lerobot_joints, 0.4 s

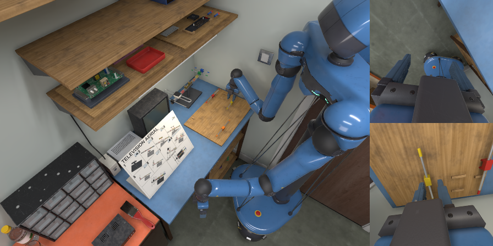R joints 60 -4 120 0 -114 -112, 241 -499 66, 2 -4 -100, 79 -62 4, 30. L joints 6 17 96 0 -113 -6, 528 261 76, 0 0 -100, 0 -100 0, 94. Torso joints 683. Base. Camera 581 631 1196, 1 -63 -77, -100 4 -4
{"right_j1.pos": 60.4, "right_j2.pos": -3.5, "right_j3.pos": 119.6, "right_j4.pos": 0.0, "right_j5.pos": -113.5, "right_j6.pos": -112.3, "right_grip.pos": 32, "left_j1.pos": 5.7, "left_j2.pos": 17.1, "left_j3.pos": 95.5, "left_j4.pos": 0.0, "left_j5.pos": -112.6, "left_j6.pos": -5.7, "left_grip.pos": 100, "t1.pos": 683.1, "forward.pos": 0.0, "left.pos": 0.0, "turn_left.pos": 0.0}

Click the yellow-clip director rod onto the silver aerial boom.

{"right_j1.pos": 61.1, "right_j2.pos": -4.3, "right_j3.pos": 119.2, "right_j4.pos": 0.0, "right_j5.pos": -113.5, "right_j6.pos": -114.6, "right_grip.pos": 32, "left_j1.pos": 5.7, "left_j2.pos": 17.1, "left_j3.pos": 95.6, "left_j4.pos": 0.0, "left_j5.pos": -112.6, "left_j6.pos": -5.7, "left_grip.pos": 100, "t1.pos": 683.1, "forward.pos": -0.1, "left.pos": 0.1, "turn_left.pos": 0.0}
